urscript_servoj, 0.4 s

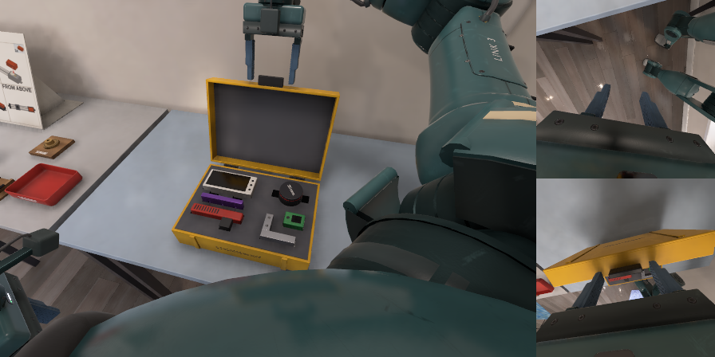R joints 112 60 -99 79 -66 107 -103, 461 -367 283, -16 21 -97, -81 -59 0, 80. L joints 102 47 -111 132 -91 74 3, 327 153 112, 0 -3 -100, -98 -19 0, 52. Torso joints 428. Base. Head -40 49. Camera 90 -50 504, 51 -42 -75, -64 -77 0
servoj([1.9596, 1.0445, -1.7237, 1.3755, -1.1540, 1.8628, -1.8048]) # right
rq_move(71) # right
servoj([1.7871, 0.8277, -1.9359, 2.2951, -1.5930, 1.2925, 0.0608]) # left
rq_move(134) # left
set_torso([0.428])
set_base([0.000, 0.000, 0.0000])
set_head([-0.6937, 0.8485])

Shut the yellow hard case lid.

servoj([1.9543, 1.0409, -1.7266, 1.3740, -1.1594, 1.8613, -1.8044]) # right
rq_move(131) # right
set_base([0.000, 0.000, -0.0001])
set_head([-0.6909, 0.8493])
